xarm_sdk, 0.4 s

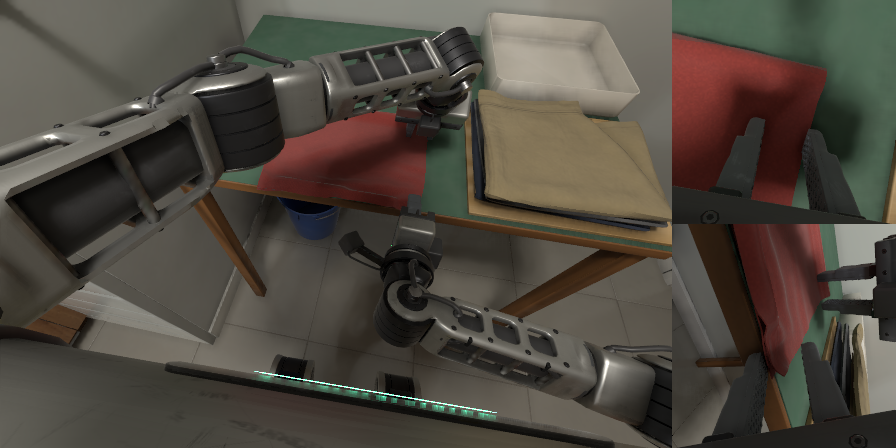R 411 -73 793, 95 -9 -31, 31 -3 95, 27. L 595 -85 804, 42 -2 -91, -6 -100 0, 30. Base. Head 9 58. Camera 108 10 1212, 52 8 -85, 15 -99 0
right.set_servo_cartesian([411.0, -73.3, 793.1, 108.3, 0.2, 84.4])
right.set_gripper_position(212)
left.set_servo_cartesian([594.6, -85.5, 804.0, -180.0, -25.0, -3.3])
left.set_gripper_position(235)
base.move(0.0, 0.0, 0.0)
head.move(8.6, 58.3)

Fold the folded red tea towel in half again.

right.set_servo_cartesian([410.3, -73.7, 798.8, 108.2, 0.2, 84.4])
right.set_gripper_position(211)
left.set_servo_cartesian([594.7, -85.4, 803.9, -180.0, -25.0, -3.3])
base.move(0.1, -0.1, 0.0)
